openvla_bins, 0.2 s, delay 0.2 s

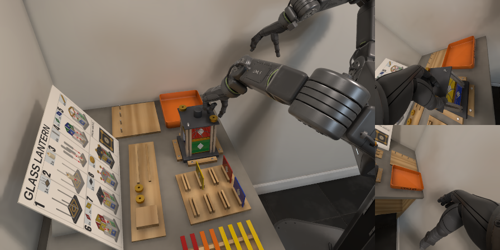R 286 -272 1024, 1 77 63, -84 -33 42, 81, tips 13 -10 103, 18 89 104, 3 90 105, -11 90 102, -24 88 86. L 85 -40 879, 1 77 63, 85 33 -41, 16, tips 13 -19 105, 13 -59 105, 6 -37 63, -8 -34 55, -18 -33 50. Base. Camera 695, -1 -77 -64

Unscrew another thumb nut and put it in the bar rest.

128 128 128 128 128 128 255 128 128 128 128 128 128 128 128 128 128 128 128 128 128 128 127 129 126 128 128 128 47 128 128 128 128 128 128 128 128 128 128 128 128 128 128 128 128 128 128
